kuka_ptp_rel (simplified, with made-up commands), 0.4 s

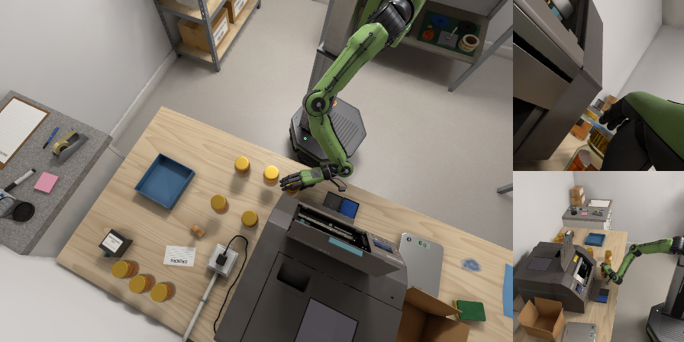R joints -27 60 77 -105 130, 120 -715 76, -41 -54 -74, -48 -56 68, 96, tips 14 -11 123, 21 106 124, 4 107 125, -13 107 122. Torso joints 694. Base. Camera 222 -1058 1172, -23 26 -94, 79 61 -2

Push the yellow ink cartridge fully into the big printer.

PTP_REL {A1 -2.93, A2 1.90, A3 3.71, A4 0.09, A5 0.01}
SET_thumb({thumb_x 0.3, thumb_y -1.2, thumb_z 0.0})
